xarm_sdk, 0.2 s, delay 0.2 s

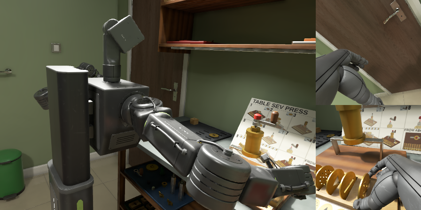R 383 -423 895, -4 70 -72, 100 6 0, 34, tips 13 7 105, 13 68 105, 6 38 53, -9 36 47, -18 35 42. L 293 608 1054, 31 14 -94, -85 -40 -34, 81, tips 13 10 103, 18 -89 104, 3 -90 105, -11 -90 102, -24 -88 86. Base. Camera -286 -712 1304, 60 76 -24, 80 -60 6
right.set_servo_cartesian([383.0, -422.8, 894.5, 179.9, -44.2, 93.6])
right.set_gripper_position(358)
right.move_thumb(12.7, 6.6, 104.7)
right.move_index(12.5, 68.4, 105.4)
right.move_middle(5.5, 37.9, 53.0)
right.move_ring(-8.8, 35.9, 47.0)
right.move_little(-18.5, 35.4, 42.5)
left.set_servo_cartesian([293.2, 607.7, 1054.1, -160.1, 0.0, -65.1])
left.set_gripper_position(850)
left.move_thumb(12.6, 10.4, 103.3)
left.move_index(17.7, -89.1, 104.2)
left.move_middle(3.3, -89.6, 105.2)
left.move_ring(-10.5, -90.1, 102.1)
left.move_little(-23.7, -87.9, 85.7)
base.move(0.0, 0.0, 0.0)

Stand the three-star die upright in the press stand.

right.set_servo_cartesian([383.3, -423.0, 902.2, 179.9, -44.2, 93.6])
right.set_gripper_position(404)
right.move_thumb(12.5, 3.5, 104.7)
right.move_index(12.4, 70.9, 105.4)
right.move_ring(-9.0, 36.1, 46.8)
right.move_little(-18.2, 35.4, 42.4)
left.set_servo_cartesian([293.1, 607.7, 1054.1, -160.2, -0.1, -65.1])
